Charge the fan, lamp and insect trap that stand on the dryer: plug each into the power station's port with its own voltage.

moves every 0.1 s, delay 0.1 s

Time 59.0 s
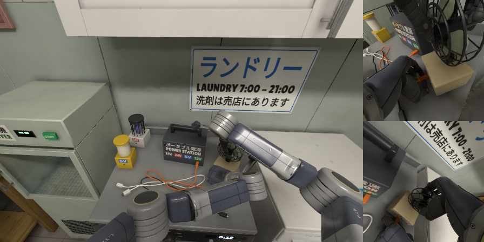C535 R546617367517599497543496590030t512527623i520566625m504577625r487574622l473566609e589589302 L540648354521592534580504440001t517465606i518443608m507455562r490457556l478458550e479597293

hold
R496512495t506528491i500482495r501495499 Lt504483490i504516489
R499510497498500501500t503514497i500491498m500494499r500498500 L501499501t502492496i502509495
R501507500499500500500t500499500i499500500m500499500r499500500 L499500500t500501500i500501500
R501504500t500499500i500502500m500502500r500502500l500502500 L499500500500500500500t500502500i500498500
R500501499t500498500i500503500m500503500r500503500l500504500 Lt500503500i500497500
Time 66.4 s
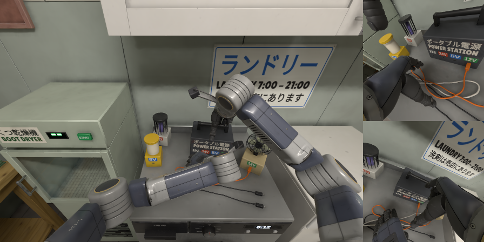C535 R529589365488599506530498595072t515488623i516605624m506544575r490540566l479539560e585581306 L522630352521595522564504424096t515512623i521396625m504394626r487394622l472396602e455597300

B497566488
B497563488
B498558489
B498552490
B498546492
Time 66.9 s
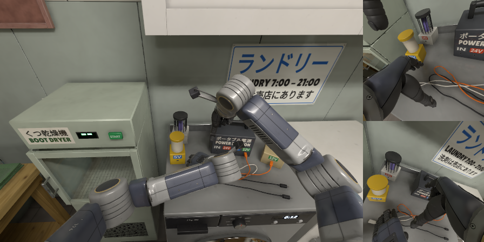C535 R530589365489599506530498595072t515488623i516605624m506544575r490540566l479539560e586581306 L523630352521595522564504424096t515512623i521396625m504394626r487394622l472396602e456597300

B498538494
B498528495
B499518496
B500508498
hold
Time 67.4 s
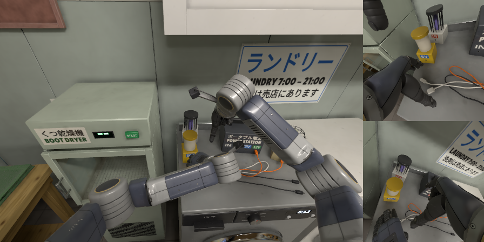C535 R530589365489599506530498595072t515488623i516605624m506544575r490540566l479539560e587581306 L523630352521595522564504424096t515512623i521396625m504394626r487394622l472396602e456597300

hold
hold
hold
hold
hold
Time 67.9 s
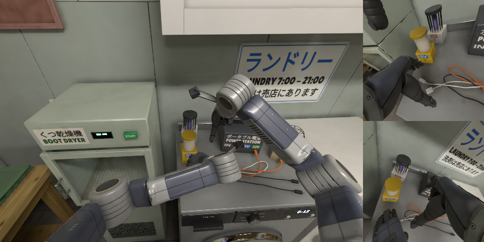C535 R529589365488599506530498595072t515488623i516605624m506544575r490540566l479539560e585581306 L523630351521595522564504424096t515512623i521396625m504394626r487394622l472396602e455597300

hold
hold
hold
hold
hold
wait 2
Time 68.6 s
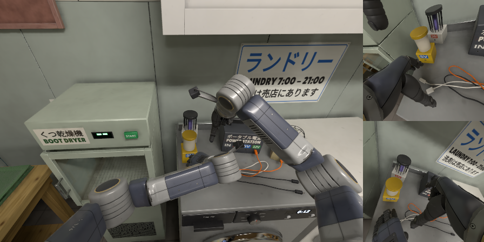C535 R529589365488599506530498595072t515488623i516605624m506544575r490540566l479539560e585581306 L523630351521595522564504424096t515512623i521396625m504394626r487394622l472396602e455597300

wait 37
R498501498t500506501i500495501 L493501497500501498500t500490502i500505501m500505500r500505500l500503502
R497504498500499501500t500513501i500488501 L485503495500502495500i500510501m500512500r500512500l500508505
R495509497501499502500t500513501i500488501 L474505494499504491500t500491501
R495514496501498503500t500511499i500491499 L466506494498506487500t500495501i500497499m500499500r500503499l500503501
R493518496501498504500t499508494i499490489 L464505496495506485500t500483501i500502501m500499500r500501500l500501501e448522481
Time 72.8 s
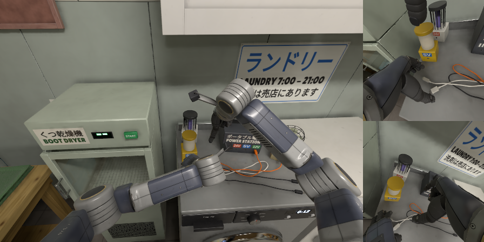C535 R528593364485599507528498596051t515502624i516591625m506544575r490540566l479539560e586585304 L513633349534592519560495420083t515501625i521404626m504404626r487405622l472404606e440605296

R493521495501498504500t500512488i500488484 L466503501492506485500t500498501i500500499m500501500e455516480
R493523495501497505500t501511484i501490484 L471500507489506487500t501489501i500509501m500507500e467508485
R493525495501497505500t501511487i501491491 L478495511487506489500t501480499i500512501m500510500e480500494
R491528494501497506500t501511493i501490497 L487488515486507492500t501474498i500514501m500509500e492489506
R490531493501497507500t501509498i501494500 L494480517486508495500t500510499i500496499m500499500e503478517
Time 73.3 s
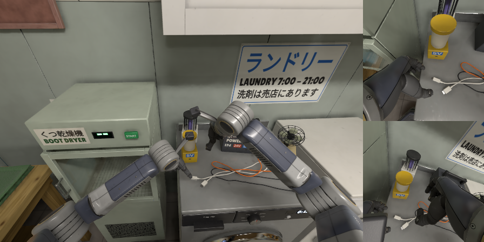C535 R524606362476597507524499597024t516519607i516573608m506544575r490540566l479539560e588598298 L501631353555583495546465418048t516477625i521416627m504411626r487405622l472404606e425607291

R489535492502496507500t501503500i501495500 L503469517489511501500t499524499i500490498m500495500e513465527
R490536492502496507500i500496500 L509460516493513506500e521456530
R490533492501497507500t500499500 L512456513498513510500e524454527
R491529493501497507500t500503500i500498500 L511458511503513512500
R492526494501498505500t500504500 L508462512507512512500
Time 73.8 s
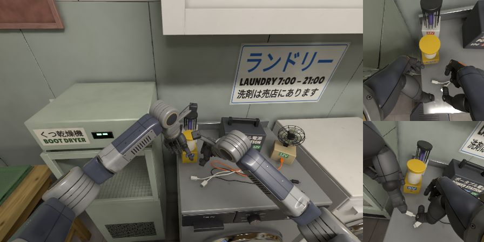C535 R517624359463593507517499598017t517523607i517567608m506544575r490540566l479539560e587613285 L504611361541588475531461413079t515500625i521406626m504406626r487405622l472404606e434586304

R493523494500498504500t500503499i501497499m500500499 L506465515509511512500
R493522494500498504500t500502500i500499500e498512484 L506469518509510512500
R494522495501498504500t500502499i500497499e498511484 L506472521510510512500
R495523496501499503500t500501500i499501500e497512484 L506476525511510511500
R496523496500499503500m500500501 L505479528511509511500
